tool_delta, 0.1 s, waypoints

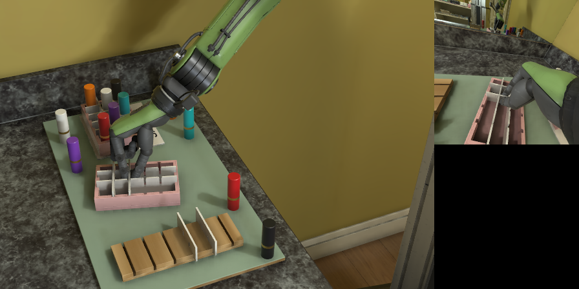R -159 765 910, -9 93 -37, -100 -9 3, 0, tips 15 36 125, 17 53 126, 7 44 66, -10 41 59. Base. Camera 814, 0 61 79, 100 0 0

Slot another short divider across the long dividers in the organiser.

R500500500500499500512t500493500i497516499m500500505r500499504 B500500500
